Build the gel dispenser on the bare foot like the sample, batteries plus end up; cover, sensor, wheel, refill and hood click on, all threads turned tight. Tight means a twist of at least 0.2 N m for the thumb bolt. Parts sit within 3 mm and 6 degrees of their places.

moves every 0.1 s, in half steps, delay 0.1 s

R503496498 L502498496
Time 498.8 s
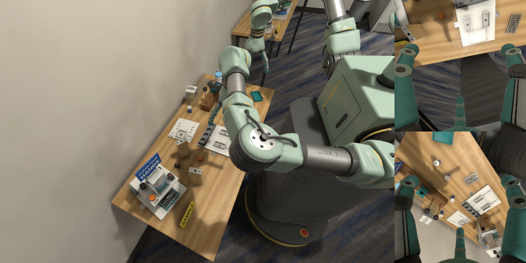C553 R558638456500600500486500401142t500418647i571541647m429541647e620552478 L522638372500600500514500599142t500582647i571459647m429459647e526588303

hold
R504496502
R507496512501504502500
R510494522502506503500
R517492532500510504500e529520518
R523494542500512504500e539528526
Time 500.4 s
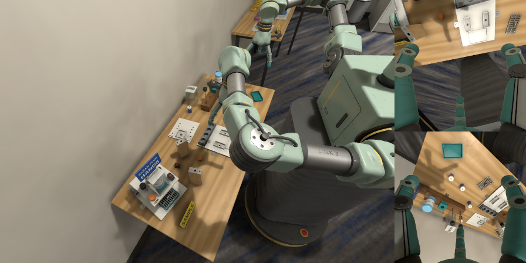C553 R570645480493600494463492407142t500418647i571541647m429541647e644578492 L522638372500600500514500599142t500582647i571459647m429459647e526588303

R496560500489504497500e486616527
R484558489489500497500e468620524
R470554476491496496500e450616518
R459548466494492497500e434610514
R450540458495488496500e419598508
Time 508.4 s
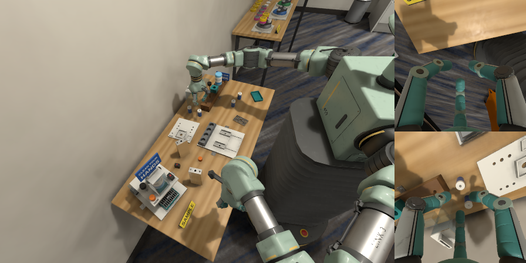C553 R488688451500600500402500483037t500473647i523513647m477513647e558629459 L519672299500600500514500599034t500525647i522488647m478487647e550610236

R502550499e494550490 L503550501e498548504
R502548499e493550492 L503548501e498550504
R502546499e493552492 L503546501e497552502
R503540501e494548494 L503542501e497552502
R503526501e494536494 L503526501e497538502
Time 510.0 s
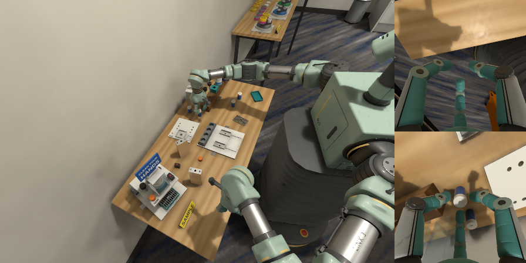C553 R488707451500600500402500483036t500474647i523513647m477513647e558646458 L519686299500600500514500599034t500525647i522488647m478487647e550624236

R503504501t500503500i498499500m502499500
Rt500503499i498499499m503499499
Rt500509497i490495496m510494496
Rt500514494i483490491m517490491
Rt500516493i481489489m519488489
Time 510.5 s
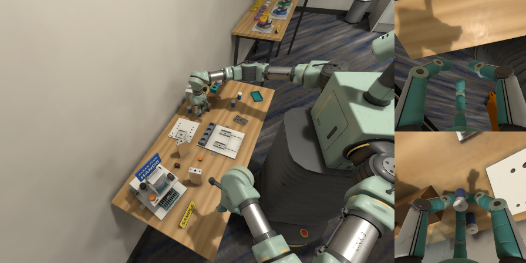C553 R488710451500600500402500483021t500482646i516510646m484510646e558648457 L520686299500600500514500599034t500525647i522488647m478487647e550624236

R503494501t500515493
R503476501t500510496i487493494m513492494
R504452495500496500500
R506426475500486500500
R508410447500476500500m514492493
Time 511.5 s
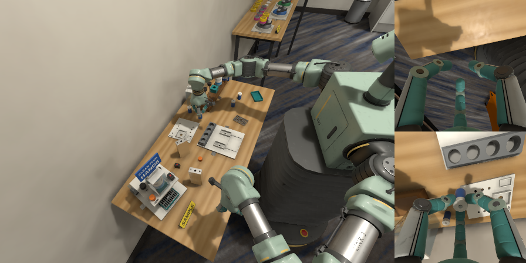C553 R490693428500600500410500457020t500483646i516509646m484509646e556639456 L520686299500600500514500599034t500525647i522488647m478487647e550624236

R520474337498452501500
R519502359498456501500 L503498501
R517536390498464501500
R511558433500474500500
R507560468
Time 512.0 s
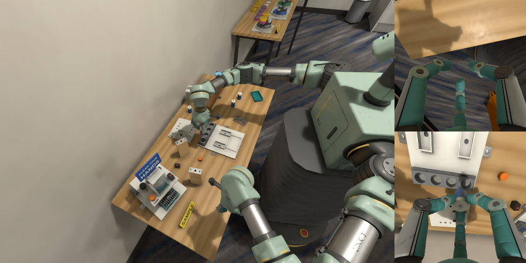C553 R493693399500600500427500431020t500483646i516509646m484509646e549639443 L520686299500600500514500599034t500525647i522488647m478487647e550624236

R504542491
Rt500510495i487493493m513492493
hold
hold
hold
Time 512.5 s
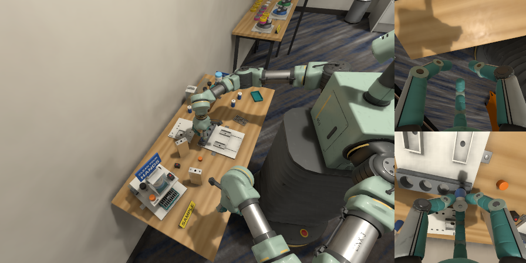C553 R493700396500600500430500428020t500482646i516509646m484509646e548644440 L520686299500600500514500599034t500525647i522488647m478487647e550624236

R501502502
R499506503
R499508503
R499508503
R501508502
R501508502
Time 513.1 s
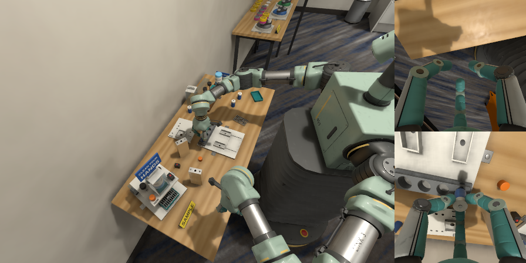C553 R493701396500600500430500428020t500482646i516509646m484509646e548645440 L519686299500600500514500599034t500525647i522488647m478487647e550624236

hold
R504502502t500511495i487492493m515492492
Rt500513494i485491492m516491491
Rt500514493i483490490m518490490
Rt500515493i482490490m519489489
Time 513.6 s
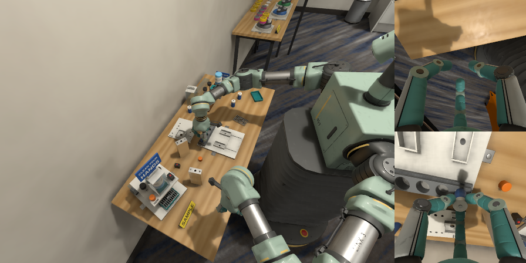C553 R492703396500600500430500428020t500482646i516509646m484509646e549646440 L519686299500600500514500599034t500525647i522488647m478487647e550624236

R503496501
R503502501t500522488i473485482m528484481
R503510501t500529482i466480472m535480471
R503518501
R503520501
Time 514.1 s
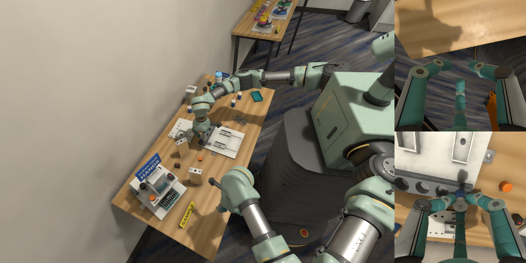C553 R493704396500600500430500428019t500484646i515509646m484509646e549646440 L519686299500600500514500599034t500525647i522488647m478487647e550624236

R503516501t500515493i481489489m520489489
Rt500499500i499500500m500499500
Rt500498500i501501500m499500500
Rt500497500i502501500m498501500
Rt500497499i503502499m497502499
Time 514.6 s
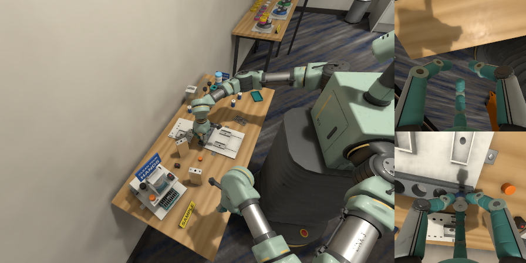C553 R493707396500600500430500428023t500481646i517510646m482510647e549648439 L520686299500600500514500599034t500525647i522488647m478487647e550624236

Rt500495500i504502500m496502500
Ri504502500m496502500
Rm498501501
hold
Rt500499500
R502486503
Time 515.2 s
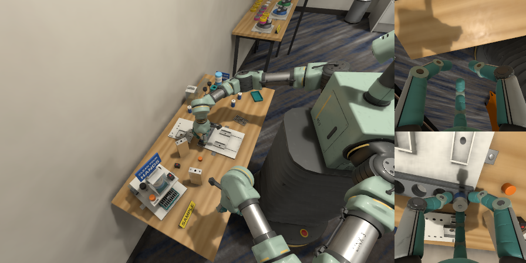C553 R493707396500600500430500428033t500476646i521512646m478512647e549648439 L519686299500600500514500599034t500525647i522488647m478487647e550624236

R502464503
R510436513t500498500i502501500m498501499
R523410531
R547412563m498501500
R570436603
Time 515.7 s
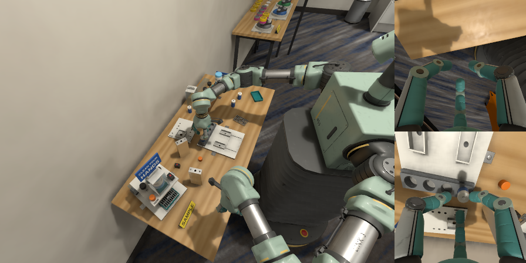C553 R494697399500600500430500428037t500474646i523513646m477513646e549643442 L519686299500600500514500599034t500525647i522488647m478487647e550624236

R591464630
R602484644e596504636
R605492650499500498500
R605494650
R605492650
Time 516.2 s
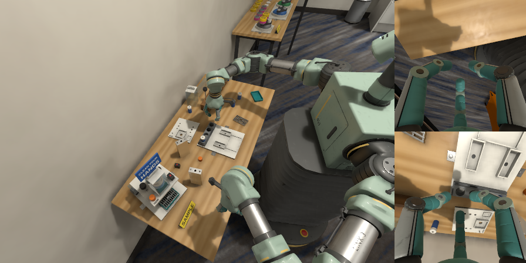C553 R512691425499600500430499428038t500473646i523513646m476514647e564640467 L520686299500600500514500599034t500525647i522488647m478487647e550624236

R606492649
R606494649
R606494649
R596510636
R583538616 L502498499
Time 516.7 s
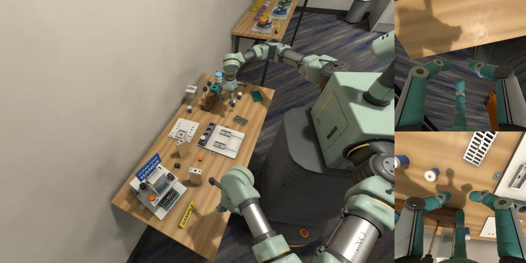C553 R534690456500600500430499428038t500473646i523513646m476514647e592637488 L520686299500600500514500599034t500525647i522488647m478487647e550624236

R559560581
R535570547
R516556519
R506534506
hold
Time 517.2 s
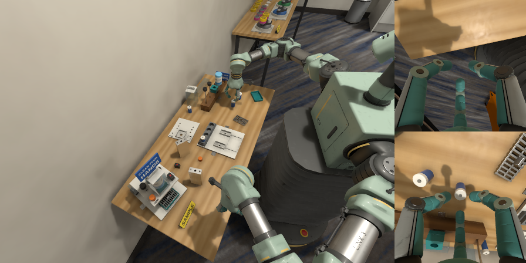C553 R543701469500600499431500428038t500473646i523513646m476514647e609638494 L520686299500600500514500599034t500525647i522488647m478487647e550624236

hold
hold
hold
R502512496
R501526495
R501536495
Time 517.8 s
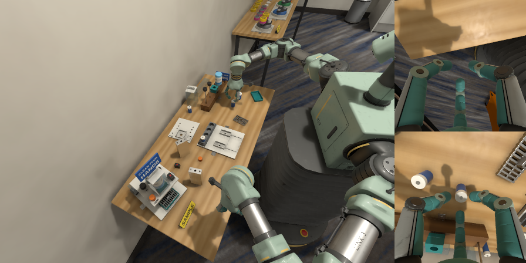C553 R543703469500600500430500428038t500473646i523513646m476514647e609639494 L520686299500600500514500599034t500525647i522488647m478487647e550624236

R502536496t500503500i497499500m504498500
R502524499t500511500i490495500m511494500
hold
R502502499t500502499i498499499m503498498
Rt500505497i493496496m508495495
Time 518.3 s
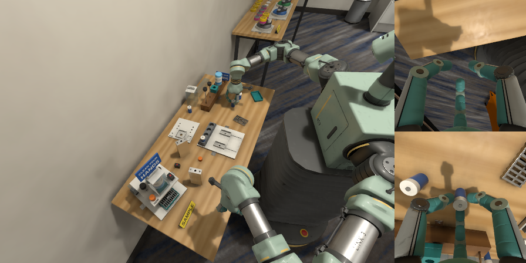C553 R543709469500600500430500428023t500481647i517510647m483510647e609642494 L520686299500600500514500599034t500525647i522488647m478487647e550624236

Rt500509495i488493493m513492492
R502494499
R502474499500498500500t500509496
R499448494t500509496
R480424470501496502500t500510496i488493494
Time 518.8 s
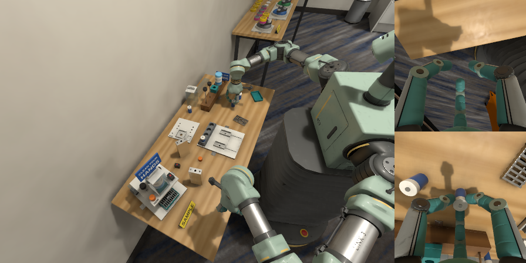C553 R543709469500600500431500428021t500482645i516509645m484509645e609642494 L520686299500600500514500599034t500525647i522488647m478487647e550624236

R460412440500494500500m513493494
R431426403500490500500t500511495i486492493m514492493
R412446375500488500500t500513494i484491491m516491491
R399462357500488500500
R395468350500488500500
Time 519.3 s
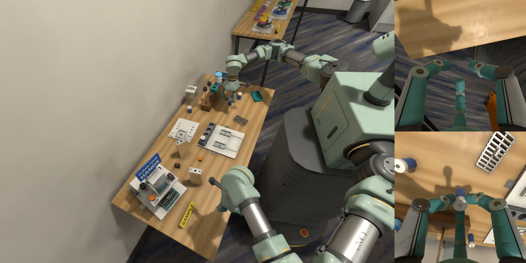C553 R534695456500600500434500425020t500482645i516509645m484509646e596640490 L520686299500600500514500599034t500525647i522488647m478487647e550624236

R396470348500486500500i484490491
R397472349501486502500
R397472349501486502500
R399478353501486502500
R408504368500488500500
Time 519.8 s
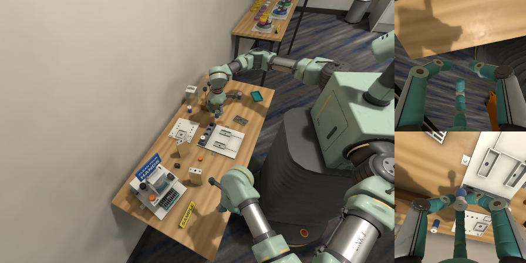C553 R512690426500600500442500419020t500482645i516509645m485509646e566639470 L519686299500600500514500599034t500525647i522488647m478487647e550624236

R426536390498490501500
R454558430
R479562464
R494544490
hold
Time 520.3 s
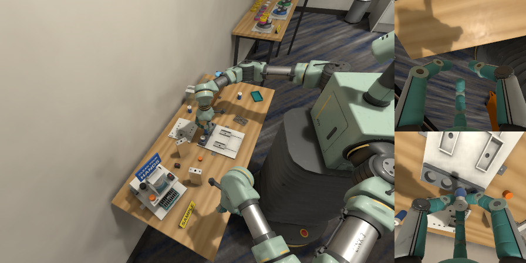C553 R497696406501600500447500415020t500482645i516509645m485509646e552642450 L519686299500600500514500599034t500525647i522488647m478487647e550624236

hold
R503500501
hold
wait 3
R504498502
hold
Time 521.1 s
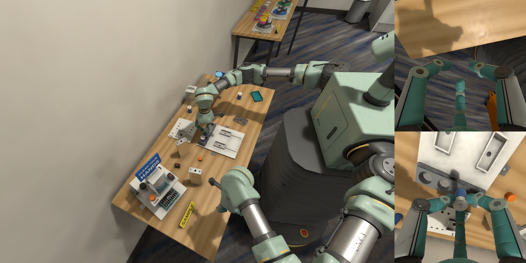C553 R497699405500600499447500415020t500482645i516509645m485509646e553644449 L520686299500600500514500599034t500525647i522488647m478487647e550624236

R502498503
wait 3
R504500502
R504504502
R504508502
R503508501
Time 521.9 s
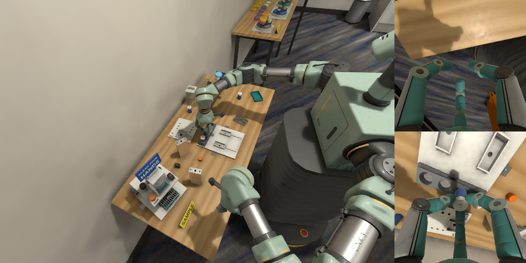C553 R497700406500600499447500415020t500482645i516509645m485509646e553645450 L520686299500600500514500599034t500525647i522488647m478487647e550624236

R501508502
R503508501
R503506501
hold
hold
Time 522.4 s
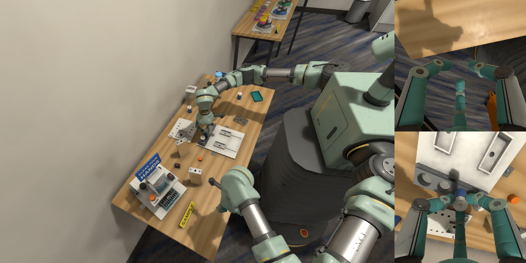C553 R497702406500600499447500415020t500482645i516509645m485509646e553646449 L519686299500600500514500599034t500525647i522488647m478487647e550624236

hold
R503506501t500517491i480488488m520488488
R503516501t500527482i468481474m532481474
R501522502t500533477i462477465m538477465
R501520502t500526484i469481476m531482476
R500512500t500509496i488493494m511493494
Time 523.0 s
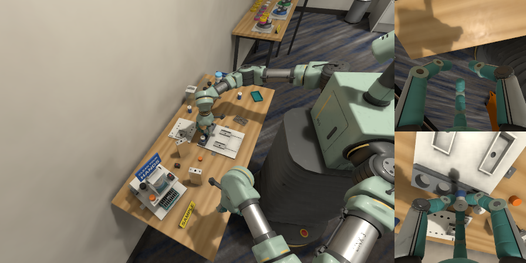C553 R497705406500600499447500415019t500483645i516509645m485508645e553647449 L520686299500600500514500599034t500525647i522488647m478487647e550624236

Rt500498500i501500500m499501500
R503500501t500497500i502501500m498501500
Rt500496500i503502500m497502500
hold
hold
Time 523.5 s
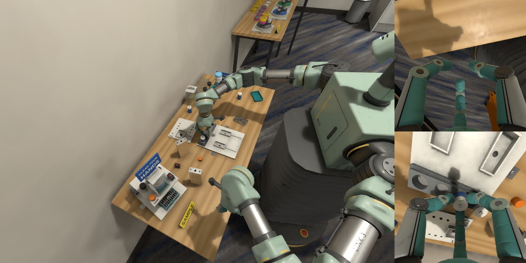C553 R497707406500600499447500415025t500480645i518510645m482510646e553648449 L520686299500600500514500599034t500525647i522488647m478487647e550624236

Rt500499500m498501500
Rt500498501i502501501m498502501
Rt500497501m498502501
R503494501i502501501
R503474501m499501500
R505450504t500497501i503501500m497501500
R514422520
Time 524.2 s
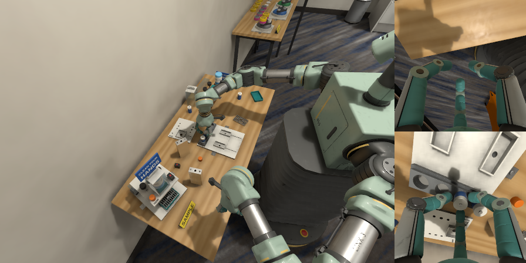C553 R497705406500600499447500415033t500475646i521512646m479512647e553648449 L519686299500600500514500599034t500525647i522488647m478487647e550624236

R531406540i502501500m498501500
R556422576
R581450610
R597476633
R605488642
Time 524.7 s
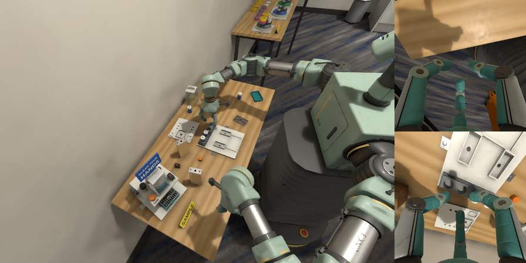C553 R506691418499600500447499415038t500473647i523513646m477513647e559639461 L519686299500600500514500599034t500525647i522488647m478487647e550624236

R606494644
R606494644
R605496642
R605494642
R605494642
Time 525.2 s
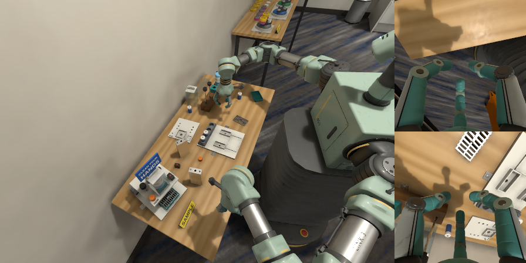C553 R527690448499600499447499415038t500473647i523513646m477513647e584638484 L520686299500600500514500599034t500525647i522488647m478487647e550624236

R606494644
R606494644
R603500639502500499500
R591524618
R572552594
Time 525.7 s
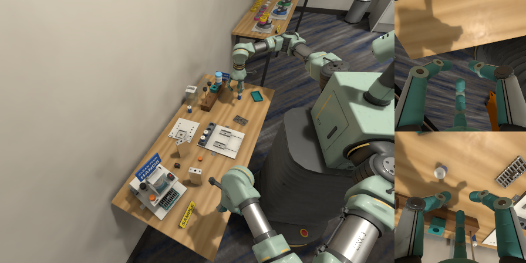C553 R548690477500600499447499415038t500473647i523513646m477513647e614632496 L520686299500600500514500599034t500525647i522488647m478487647e550624236

R546566559
R523566531
R510544508
hold
hold
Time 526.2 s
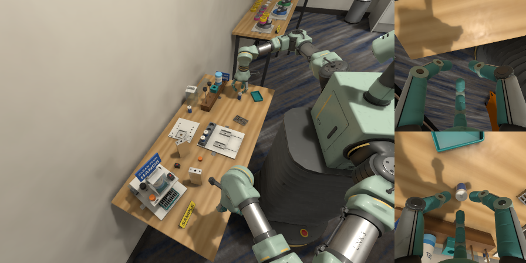C553 R556702487500600500447500415038t500473647i523513646m477513647e625632498 L519686299500600500514500599034t500525647i522488647m478487647e550624236

hold
R502498499
hold
R501506497
R501520495
R500532493501498502500
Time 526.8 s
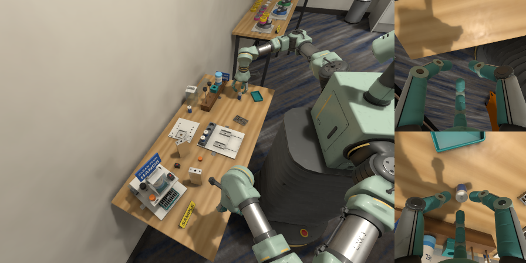C553 R556703487500600500447500415038t500473647i523513646m477513647e625632498 L520686299500600500514500599034t500525647i522488647m478487647e550624236

R501538495
R501532497t500509500i493496500m507496500
R501520497t500504499i498499499m502499499
Rt500507497i492495497m508495497
Rt500506500i496498500m504498500
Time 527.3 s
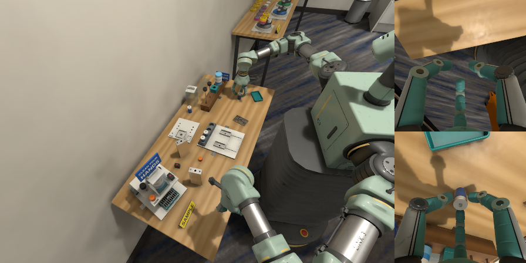C553 R555709486500600500448500415029t500478647i520511646m480512647e624634497 L520686299500600500514500599034t500525647i522488647m478487647e550624236

Rt500503501i498499501m502499501
Rt500498501i501501501m499501501
Rt500503497i493496496m507496496
R502498499t500510494i486492492m514492492
Rt500513493i484491490m516490490
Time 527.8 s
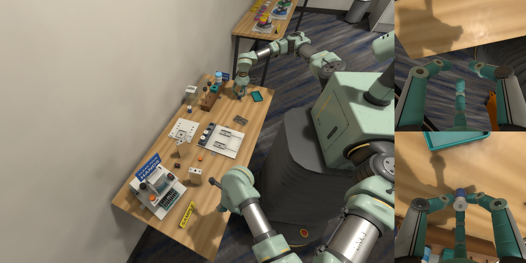C553 R555710486499600500448500415022t500481646i517509645m483510645e624634497 L520686299500600500514500599034t500525647i522488647m478487647e550624236

Rt500511495i485492492m515492492
R502484499
R502462499
R491436485
R474418460
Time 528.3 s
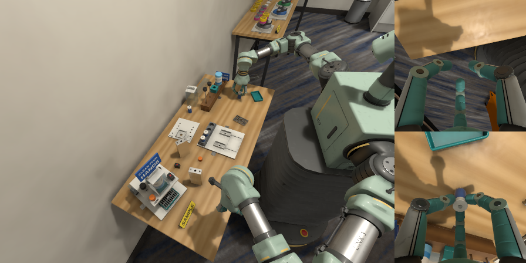C553 R555707486500600500448500415020t500482645i516509645m484509645e624634497 L520686299500600500514500599034t500525647i522488647m478487647e550624236

R447418427
R424436394e396512480
R406456372e368518469
R398470358
R396474355
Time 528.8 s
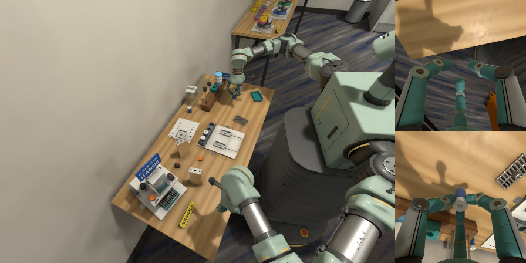C553 R542694469500600500448500415020t500482645i516509645m484509645e611634495 L520686299500600500514500599034t500525647i522488647m478487647e550624236

R396474355
R396474355
R396476355
R396478355
R396478355
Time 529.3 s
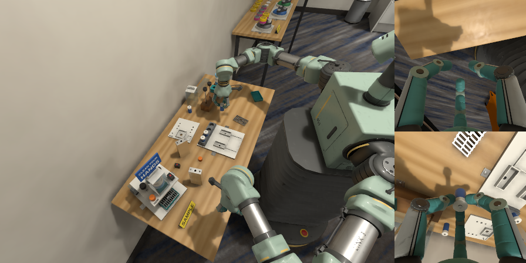C553 R520690440500600500448500415020t500482645i516509645m484509645e581637482 L520686299500600500514500599034t500525647i522488647m478487647e550624236

R405494366
R418524386
R442550418
R470564453498500501500
R489554481
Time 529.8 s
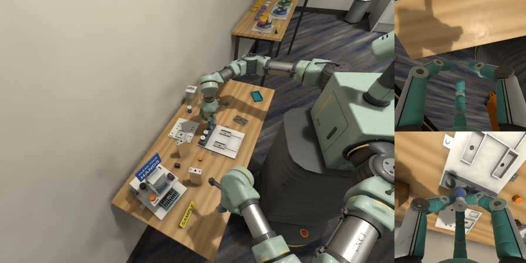C553 R502694416500600500448500415020t500482645i516509645m484509645e559639461 L519686299500600500514500599034t500525647i522488647m478487647e550624236

hold
R502512499
hold
hold
hold
hold
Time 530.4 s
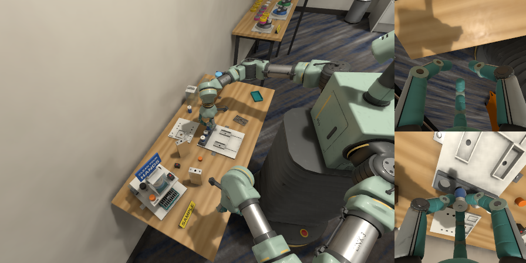C553 R501699414500600500448500415020t500482645i516509645m484509645e558644458 L520686299500600500514500599034t500525647i522488647m478487647e550624236

hold
R502504503
R500510504
R499512503
R501512502
R503510501
R503510501
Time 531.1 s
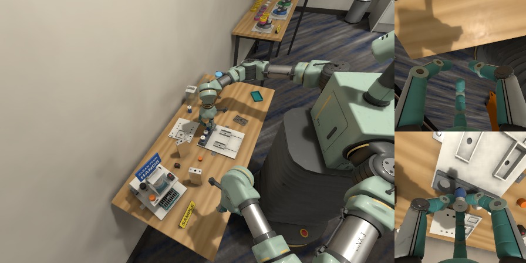C553 R501701415500600500448500415020t500482645i516509645m484509645e558645457 L520686299500600500514500599034t500525647i522488647m478487647e550624236

hold
hold
hold
hold
R503506501t500519489i475485483m525487483
R503516501t500530480i464479468m537481468
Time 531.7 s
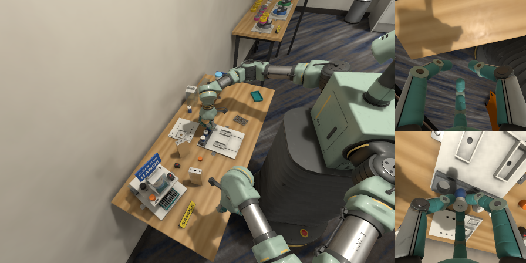C553 R501703415500600500448500415020t500482645i516509645m484509645e558646457 L520686299500600500514500599034t500525647i522488647m478487647e550624236

R503522501t500531478i463479466m537480466
R503520501t500524485i470483476m530484477
R503512501t500508496i488493494m511494494
Rt500498500i501500500m499500500
Rt500497501i502501500m498501500
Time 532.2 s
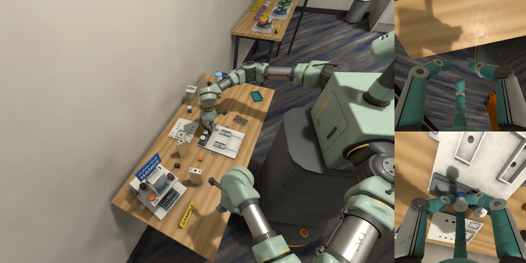C553 R501707415500600500448500415019t500483644i516509644m485509644e558648457 L519686299500600500514500599034t500525647i522488647m478487647e550624236

Rm498501500
Rt500499500
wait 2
R502494499
R502476499
R504452502t500495500i504502500m496502500
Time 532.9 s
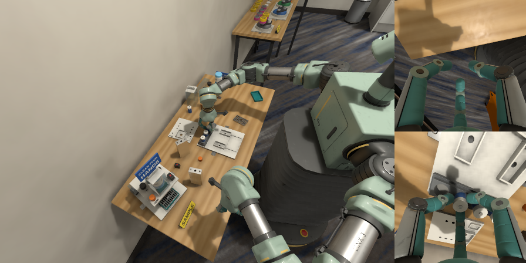C553 R501707415500600500448500415025t500479645i518510645m482510645e558648457 L519686299500600500514500599034t500525647i522488647m478487647e550624236

R518424515500496500500t500485501i513508501m487507501
R539410535500492500500t500477502i520512502m479512502
R571426565500484500500t500478502i519512502m480511502
R599456593500476500500t500486501i513508501m486508501
R621484610499472498500i507504500
